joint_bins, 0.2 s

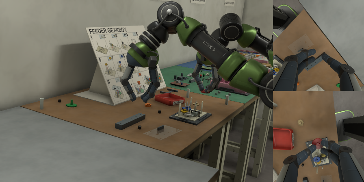R joints -38 -18 133 -27 -86 -141, 339 -83 94, -3 -2 -100, -99 13 3, 11, tips 0 -14 145, 12 15 146, -12 12 146. L joints 2 -12 132 -26 -88 -144, 405 282 118, 0 0 -100, 71 70 0, 16, tips 0 17 145, 12 -16 147, -12 -16 147. Torso joints 618. Base. Camera -87 1169 391, 48 -84 -25, -86 -51 9

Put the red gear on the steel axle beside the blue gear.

116 145 112 123 123 134 15 128 128 128 128 128 128 128 128 128 128 128 128 128 128 128 33 128 128 128 128 128 128 128 128 128 128 128 128 128
